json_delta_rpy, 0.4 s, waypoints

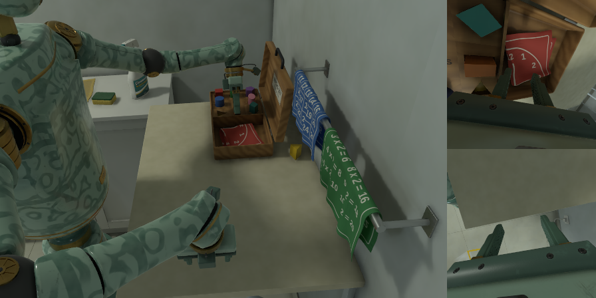R 421 -294 150, 1 34 -94, 100 -1 0, 69. L 554 383 94, 1 -42 -91, -2 -91 42, 37. Base. Camera 437 -788 805, 4 80 -60, 100 -8 -4

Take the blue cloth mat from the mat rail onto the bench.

{"right": {"position": {"x": -0.2, "y": -0.3, "z": 0.0}}, "left": {"position": {"x": -13.9, "y": -13.8, "z": 43.1}, "rotation": {"roll": 9.5, "pitch": -2.9, "yaw": 0.4}}}
